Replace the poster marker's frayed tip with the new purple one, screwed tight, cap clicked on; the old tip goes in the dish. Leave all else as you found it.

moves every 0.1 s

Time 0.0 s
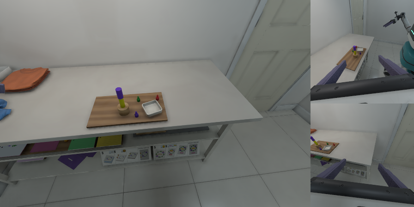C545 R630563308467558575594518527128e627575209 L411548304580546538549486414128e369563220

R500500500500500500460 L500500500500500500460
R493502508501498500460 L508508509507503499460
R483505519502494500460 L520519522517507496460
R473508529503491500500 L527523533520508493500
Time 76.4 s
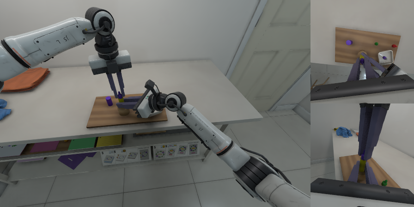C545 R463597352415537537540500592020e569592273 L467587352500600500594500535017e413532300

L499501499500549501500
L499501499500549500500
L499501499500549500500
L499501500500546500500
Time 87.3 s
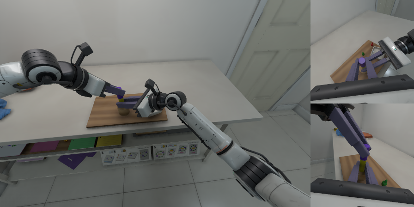C545 R463597352415537537540500592020e569592274 L468583353541572556580500440024e379543274

L500507500
L499509500
L499511500
L500511500
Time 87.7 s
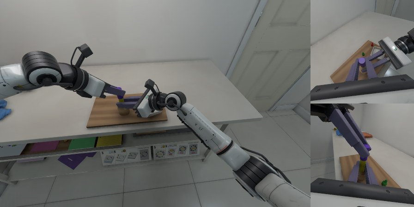C544 R463597353415537537540500592020e569592274 L468583353542571556580500440024e378544273

hold
L499508500
L499504500
L500500500
L500496500
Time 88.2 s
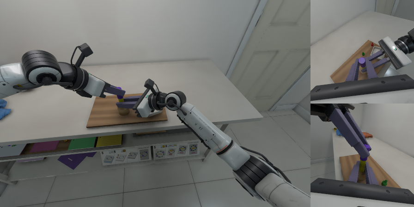C545 R463597352415538537540500592020e569592274 L468583353541572556580500440023e379544273

hold
hold
hold
L500499500
R500502500500500501526 L500501500500500500523
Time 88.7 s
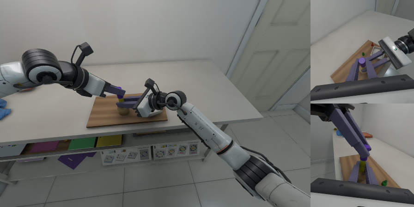C545 R463597352415538537540500592020e569592274 L468583353541572555580500440023e379544274

hold
hold
L499500500
R500499500
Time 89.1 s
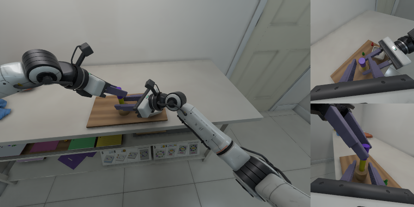C545 R463597352415537537540500592046e570592273 L468583353541572556580500440046e379544274

hold
R502499499 L500499499
R509496496 L496492493
R518491492500500500528 L491483487500500500528
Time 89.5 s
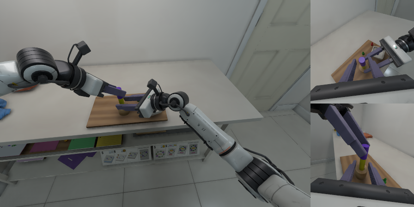C545 R466596351415537537540500592046e571593273 L467581351541572555580500440046e378543272

R528485488 L486473481
R535480486 L484466477
R538476485 L483461475e487482478
R537474485e528495491 L483460476
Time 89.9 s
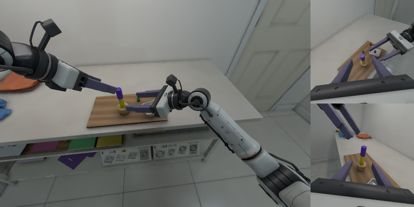C545 R481587345415537537540500592074e584593269 L459565341541572556580500440074e372537264

R531477487 L486465480
R523482491 L489474485
R513490495 L494486491
hold
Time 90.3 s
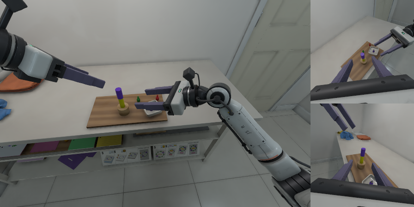C545 R490581341415537537540500592074e592591266 L455556336541572556580500440074e369534258

hold
L500500501
hold
hold
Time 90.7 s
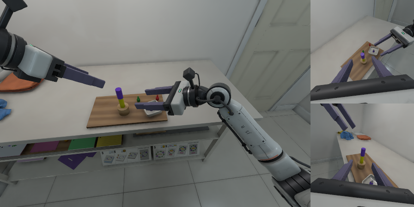C545 R490581341415537537540500592074e592591266 L455556336541572555580500440074e370534258

hold
hold
hold
hold
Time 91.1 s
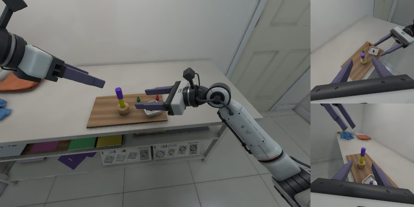C545 R490581341415537537540500592074e592591266 L455556336541572555580500440074e370534258

hold
hold
hold
hold
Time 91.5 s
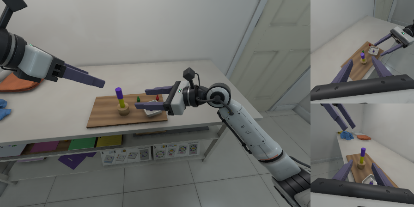C545 R490581341415537537540500592074e592591266 L455556336541572555580500440074e370534258

done
